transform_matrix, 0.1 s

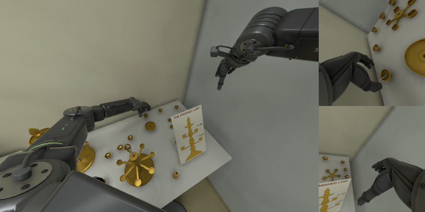R 556 -82 1206, 0 0 -100, 100 0 0, 81, tips 13 -10 103, 18 89 104, 3 90 105, -11 90 102, -24 88 86. L 628 313 797, 13 23 -96, -86 51 0, 50, tips 13 -8 104, 20 -70 105, 6 -70 105, -8 -34 55, -18 -33 50. Base. Camera 131 26 1439, 66 22 -72, 32 -95 0
right matrix: 0.000 1.000 -0.002 0.556 1.000 0.000 -0.002 -0.082 -0.002 -0.002 -1.000 1.206; gripper: 0.081; thumb: 0.013 -0.010 0.103; index: 0.018 0.089 0.104; middle: 0.003 0.090 0.105; ring: -0.011 0.090 0.102; little: -0.024 0.088 0.086
left matrix: -0.495 -0.859 0.132 0.628 -0.828 0.512 0.228 0.313 -0.263 0.003 -0.965 0.797; gripper: 0.050; thumb: 0.013 -0.008 0.104; index: 0.020 -0.070 0.105; middle: 0.006 -0.070 0.105; ring: -0.008 -0.034 0.055; little: -0.018 -0.033 0.050
base: 0.000 0.000 0.000

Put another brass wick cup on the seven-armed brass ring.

right matrix: 0.000 1.000 -0.001 0.556 1.000 0.000 -0.002 -0.082 -0.002 -0.001 -1.000 1.206
left matrix: -0.495 -0.859 0.132 0.628 -0.828 0.512 0.227 0.310 -0.263 0.003 -0.965 0.776; middle: 0.006 -0.070 0.106; little: -0.018 -0.033 0.049
